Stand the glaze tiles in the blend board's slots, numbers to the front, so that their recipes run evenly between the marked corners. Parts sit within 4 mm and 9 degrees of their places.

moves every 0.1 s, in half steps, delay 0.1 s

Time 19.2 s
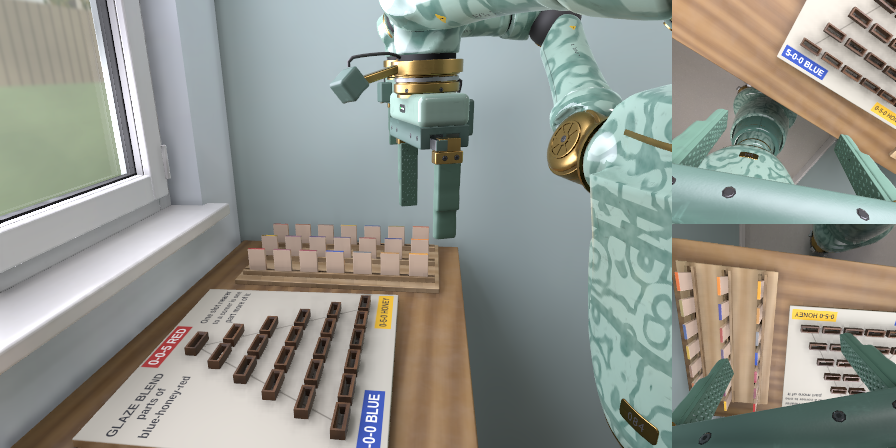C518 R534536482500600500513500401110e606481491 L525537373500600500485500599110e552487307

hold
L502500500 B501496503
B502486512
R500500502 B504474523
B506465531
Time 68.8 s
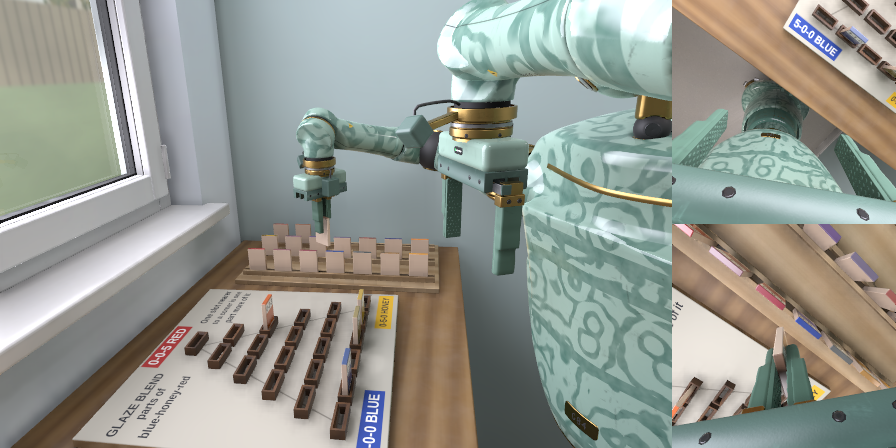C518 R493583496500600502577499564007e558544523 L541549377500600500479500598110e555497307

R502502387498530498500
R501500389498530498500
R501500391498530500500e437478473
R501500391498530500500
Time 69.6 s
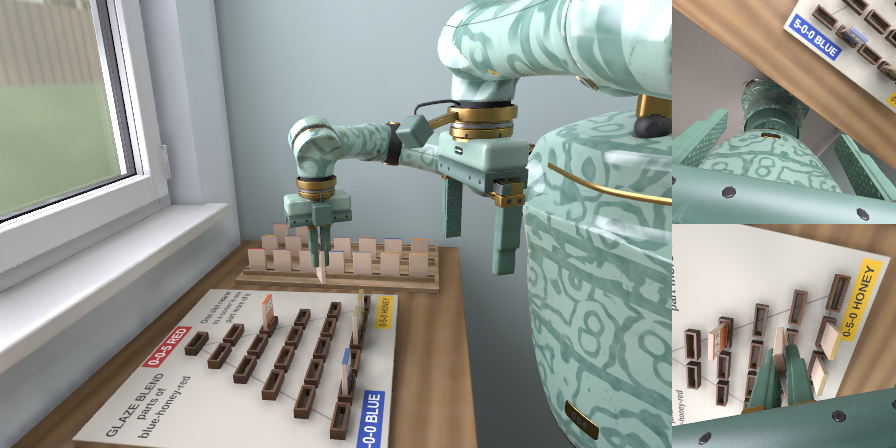C518 R493583449500600502597499523007e531537509 L541549377500600500479500598110e555497307

R503528399498530500500
R502548424498530500500
R502560453498530500500
R501556477498526498500e489524488
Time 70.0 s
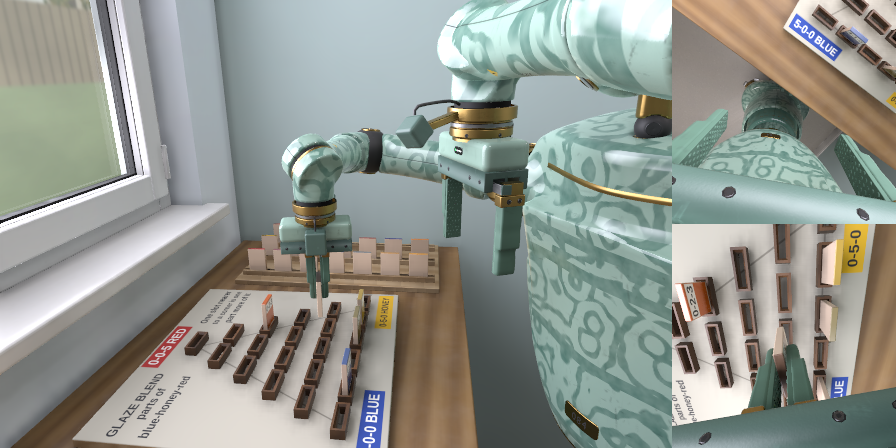C518 R493589429501600502600499500007e518539496 L541549377500600500479500598110e555497307

R503540493498520500500
R502520500500512500500
hold
hold
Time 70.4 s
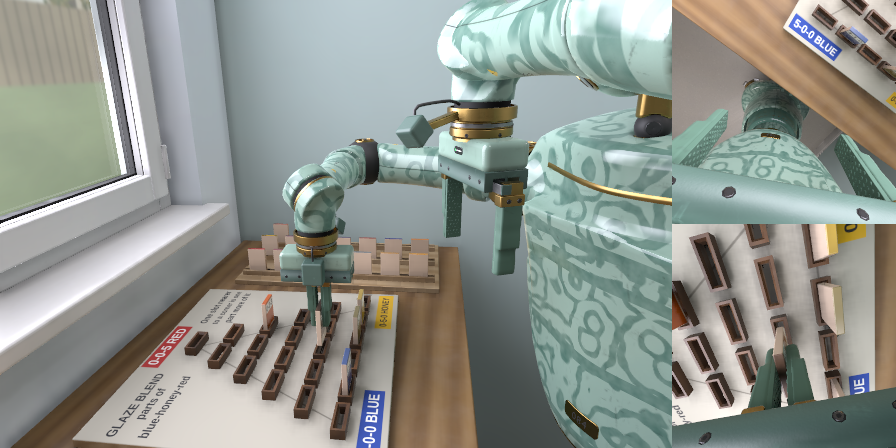C518 R493598426501600501599499485007e516543494 L541549377500600500479500598110e555497307

R502500500
hold
R500506500
R500514500502498500500
R500522502
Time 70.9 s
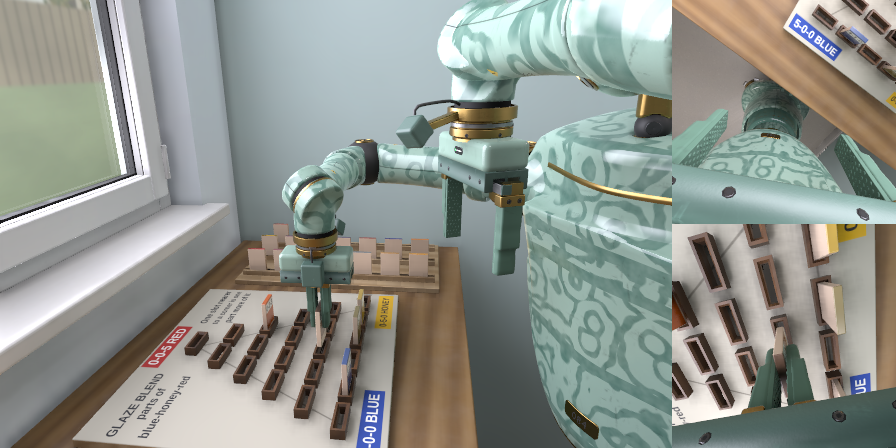C518 R493599426501600501599499484007e516544494 L541549377500600500479500598110e555497307

R502526502
R502522500
R502516500500500502521
R500508500
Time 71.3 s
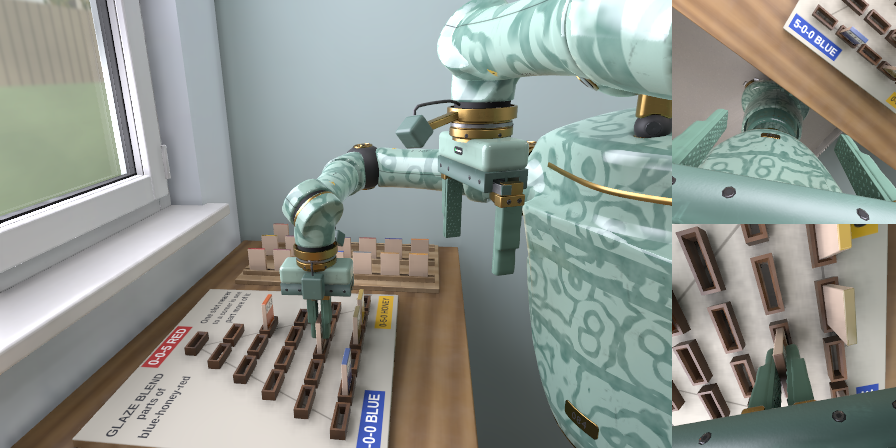C518 R493605426501600502599499485007e516546493 L540549377500600500479500598110e555497307

hold
hold
R502496500
R502478500
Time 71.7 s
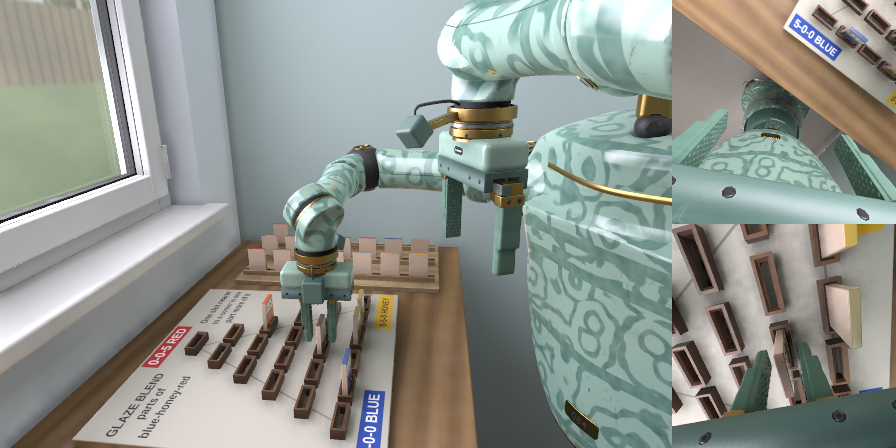C518 R493606426501600502599500485028e516547493 L541549377500600500479500598110e555497307

R503456503
R499438516500494500500
R497432533502484500500
R493446565502476500500
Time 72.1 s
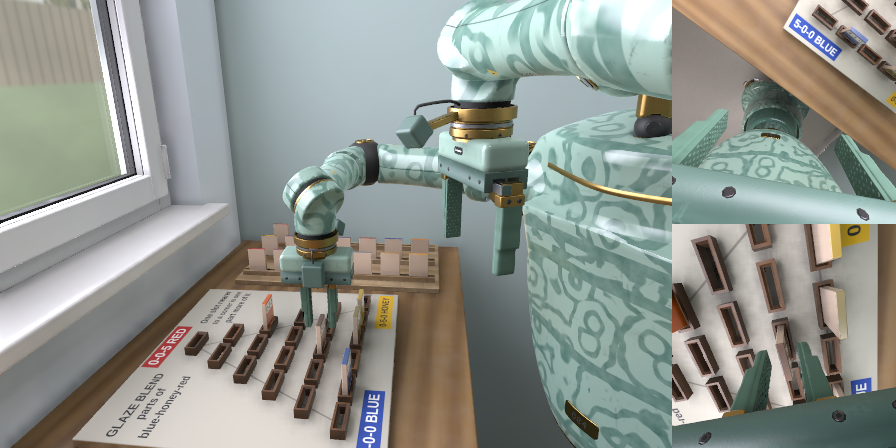C518 R493597427500600502599500487028e517543495 L541549377500600500479500598110e555497307

R491468592502470500500
R490486606502468500500
R488494607502468502500
R488498607502466502500
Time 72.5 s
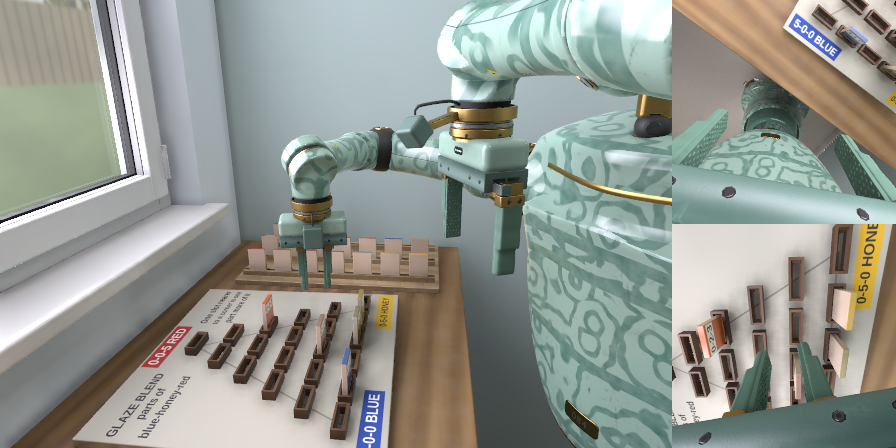C518 R491589445500600503600499508028e527539506 L541549377500600500479500598110e555497307

R488500609504466501500
R488500609504468501500
R488500607504468501500
R488500607502466502500
